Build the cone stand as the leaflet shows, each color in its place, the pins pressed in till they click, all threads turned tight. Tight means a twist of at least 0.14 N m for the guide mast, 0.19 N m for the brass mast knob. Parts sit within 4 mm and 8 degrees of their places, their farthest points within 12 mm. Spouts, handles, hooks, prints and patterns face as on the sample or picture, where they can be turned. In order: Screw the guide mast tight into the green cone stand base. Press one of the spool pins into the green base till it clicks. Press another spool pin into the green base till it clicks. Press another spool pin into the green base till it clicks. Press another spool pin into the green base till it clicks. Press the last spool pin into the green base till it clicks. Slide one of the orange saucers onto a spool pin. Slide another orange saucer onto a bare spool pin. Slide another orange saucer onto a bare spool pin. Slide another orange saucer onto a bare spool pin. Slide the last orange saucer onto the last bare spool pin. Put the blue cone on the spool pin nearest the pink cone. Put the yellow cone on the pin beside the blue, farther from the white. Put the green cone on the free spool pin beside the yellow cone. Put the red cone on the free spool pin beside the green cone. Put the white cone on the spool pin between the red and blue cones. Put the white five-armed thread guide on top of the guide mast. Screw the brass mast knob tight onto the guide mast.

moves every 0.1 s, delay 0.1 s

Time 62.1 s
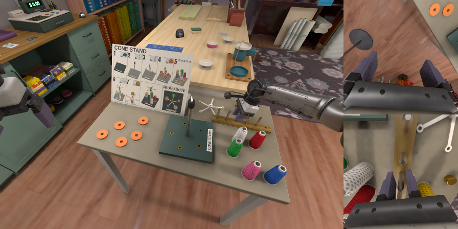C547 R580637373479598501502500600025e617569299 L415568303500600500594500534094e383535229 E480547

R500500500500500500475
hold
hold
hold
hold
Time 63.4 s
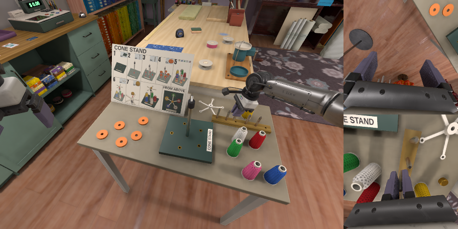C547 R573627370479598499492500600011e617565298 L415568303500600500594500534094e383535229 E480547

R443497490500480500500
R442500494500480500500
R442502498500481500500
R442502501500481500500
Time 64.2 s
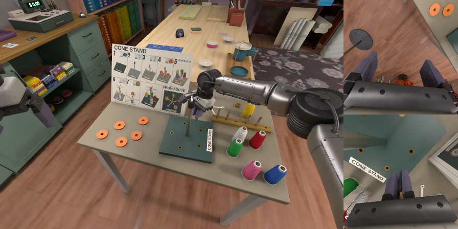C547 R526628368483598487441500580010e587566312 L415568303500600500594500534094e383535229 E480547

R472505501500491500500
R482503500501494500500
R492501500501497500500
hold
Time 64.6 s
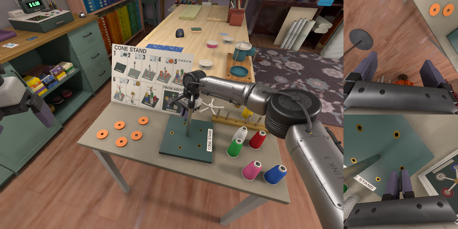C547 R515630369485598486431500573010e574568314 L415568303500600500594500534094e383535229 E480547

hold
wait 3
R501502500
R501504499
R501506499
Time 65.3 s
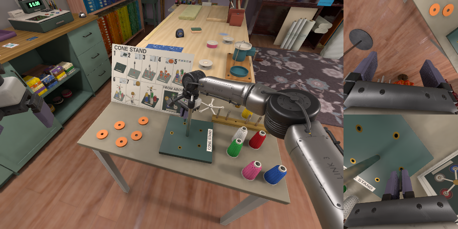C547 R515630369485598486431500572010e574568314 L415568303500600500594500534094e383535229 E480547

R500506500
R500506500
R500505500
R500505500
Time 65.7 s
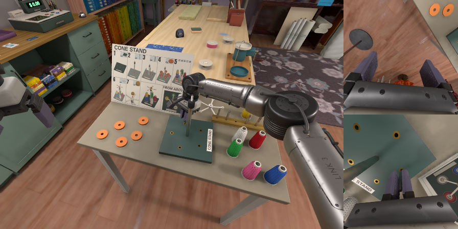C547 R516633368485598486431500572010e574570314 L415568303500600500594500534094e383535229 E480547

R500506500
R500506500
R500508500
R500510499
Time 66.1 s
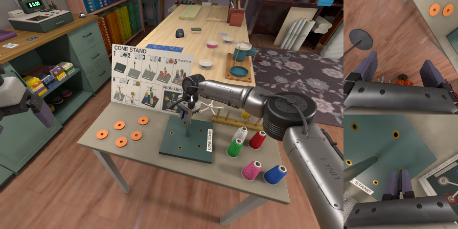C547 R516634369485598486431500572010e574571314 L415568303500600500594500534094e383535229 E480547

R501511499
R500512500
R500514500
R500516499
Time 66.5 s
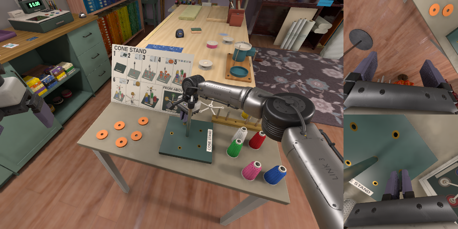C547 R515635369485598485431501572010e573571314 L415568303500600500594500534094e383535229 E480547

R501518499
R501520499
R500501499500500500500
R500497499501500500500
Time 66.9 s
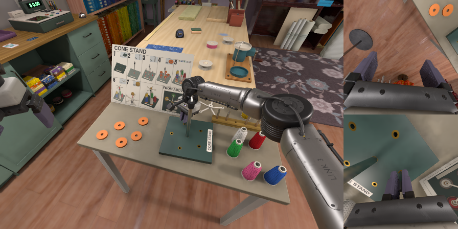C547 R515636368485598484431501572010e573572314 L415568303500600500594500534094e383535229 E480547

hold
hold
hold
hold
R500496501500500500500
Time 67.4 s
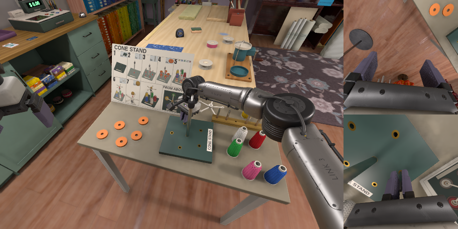C547 R516636368485598486431500572010e574572314 L415568303500600500594500534094e383535229 E480547

hold
hold
R500500500
hold
hold
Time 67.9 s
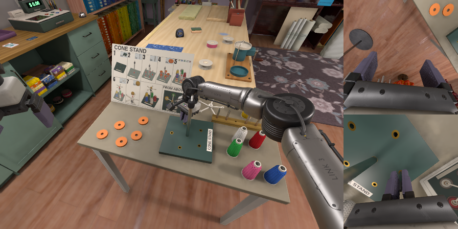C547 R516636368485598486431500572010e573572314 L415568303500600500594500534094e383535230 E480547

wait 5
R500500500500500500515
hold
hold
hold
hold
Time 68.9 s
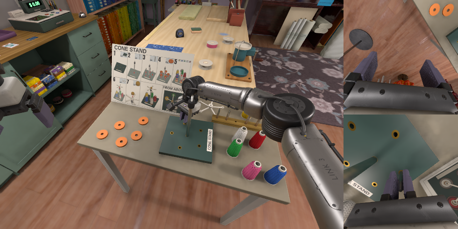C547 R516636368485598486431500572018e574572314 L415568303500600500594500534094e383535229 E480547

hold
R500498500
R500489500
R501479501
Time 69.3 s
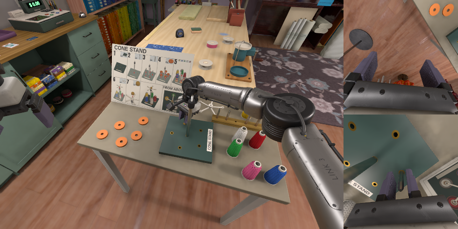C547 R515635368485598486431500572025e574572314 L415568303500600500594500534094e383535229 E480547

R506471502500498500500
R513471503500496500500
R528479506500494500500
R542489510500493500500
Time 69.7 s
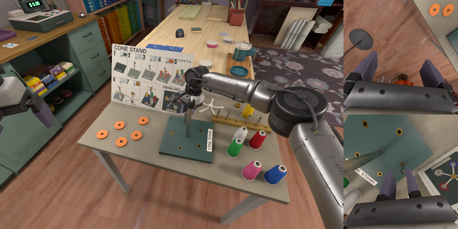C547 R519624369485598485428500570025e576566314 L415568303500600500594500534094e383535229 E480547

R551495512500492500500
R552496512500491500500
R551497512500491499500
R548498511500492499500
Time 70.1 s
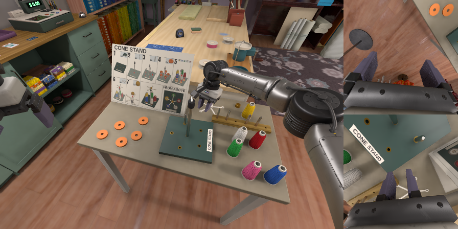C547 R540622374487598484421500561025e586566312 L415568303500600500594500534094e383535229 E480547

R541500510500493500500
R534501508500495500500
R522503505500496500500
R512504503
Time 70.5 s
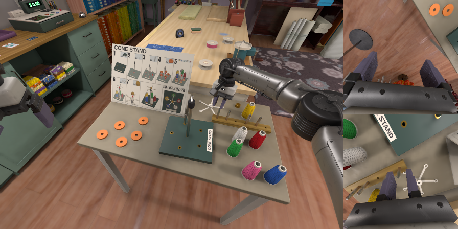C547 R556622378489598483415500553025e591567311 L415568303500600500594500534094e383535229 E480547

R505504501
hold
hold
hold
R499508500
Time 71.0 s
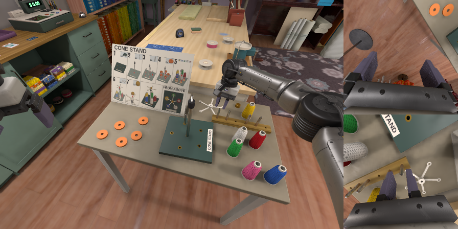C547 R558623378489598482415500552025e592568310 L415568303500600500594500534094e383535229 E480547

R500518500500499500500
R500527500
R500529500
R500524500
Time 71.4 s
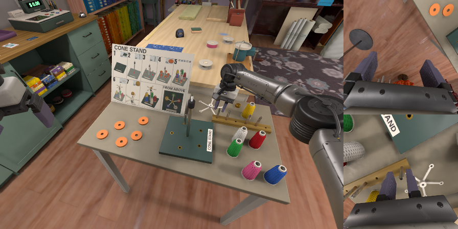C547 R558629378489598482414500552025e591571311 L415568303500600500594500534094e383535229 E480547

R500515500
R500507500
hold
hold
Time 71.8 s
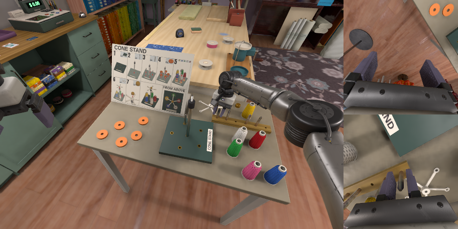C547 R558636378489598482414500552025e590575311 L415568303500600500594500534094e383535229 E480547

R500500500500500500475
hold
hold
hold
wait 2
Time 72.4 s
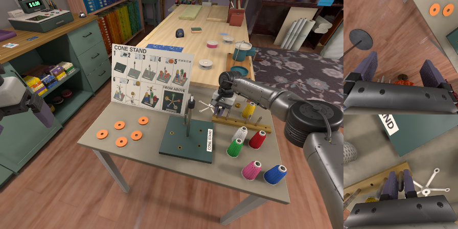C547 R558637378489598482414500552012e590575311 L415568303500600500594500534094e383535229 E480547

hold
hold
R500498500
R500492500
R500485500
